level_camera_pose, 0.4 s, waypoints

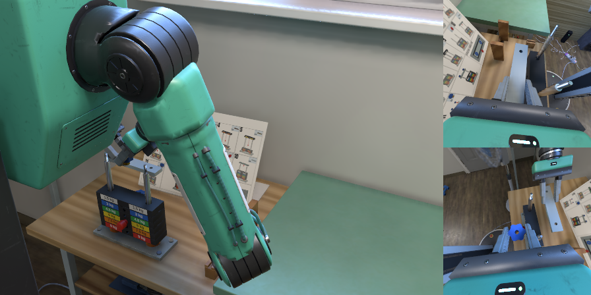R -249 591 1026, -57 76 32, 49 0 87, 35. L -291 696 1199, 64 67 -38, -51 0 -86, 35. Base. Camera 920, -1 48 87, 100 1 0
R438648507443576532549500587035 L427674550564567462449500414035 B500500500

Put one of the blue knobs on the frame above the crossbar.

R438648507443576532549500587000 L431653539564567463450500413000
